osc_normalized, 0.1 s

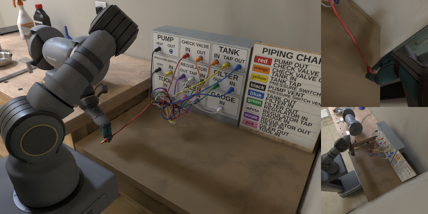R 317 97 34, 5 -7 -100, -32 -95 5, 2, tips 18 30 104, 13 50 105, 5 38 53. Base. Camera -119 -444 550, 69 51 -51, 59 -81 -1

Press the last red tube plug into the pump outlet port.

[0.000, 0.000, 0.000, 0.000, 0.000, 0.000, 1.00, -0.009, -0.002, -0.005, 0.000, 0.000, 0.000, 0.000, 0.000, 0.000, 0.000, 0.000, 0.000]
